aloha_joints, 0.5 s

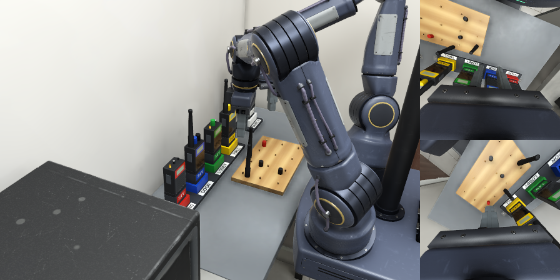R joints -24 7 -13 117 -21 62 65, 355 -201 190, 0 0 -100, 69 73 0, 0. L joints -20 27 25 102 -27 70 69, 367 12 213, 0 0 -100, -21 98 0, 30. Torso joints 539. Base. Camera 17 915 763, 38 -77 -52, -89 -45 1
[-0.341, 0.464, 0.439, 1.784, -0.478, 1.228, 1.204, 0.27, -0.411, 0.121, -0.226, 2.041, -0.359, 1.074, 1.131, 0.00, 0.539, 0.000, 0.000, 0.000]

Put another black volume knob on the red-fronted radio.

[-0.567, 0.738, 0.377, 1.708, -0.535, 1.083, 1.545, 0.27, -0.242, 0.034, -0.326, 2.081, -0.395, 1.029, 0.563, 0.00, 0.539, 0.000, 0.000, 0.000]
